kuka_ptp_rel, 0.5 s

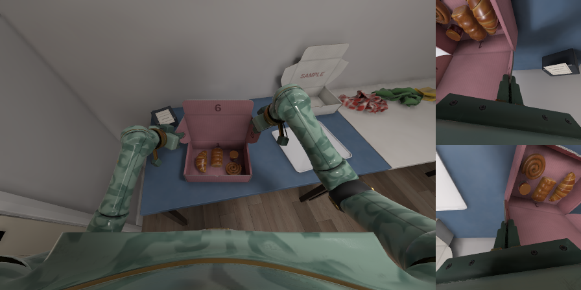R joints 35 22 -30 111 77 -127 57, 490 -154 217, 36 16 -92, -46 89 -3, 2. L joints 9 13 -13 119 46 -85 17, 489 155 188, 67 -33 -66, 46 89 2, 2. Torso joints 427. Base. Head 0 55. Camera 110 0 653, 57 0 -82, 0 -100 0

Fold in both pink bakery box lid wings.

R: PTP_REL {A1 -10.02, A2 -3.24, A3 -9.56, A4 10.69, A5 -30.71, A6 2.91, A7 32.33}
R: GRIP(0.0)
L: PTP_REL {A1 -12.96, A2 -11.49, A3 -12.08, A4 -0.46, A5 -58.06, A6 18.98, A7 33.54}
L: GRIP(0.0)
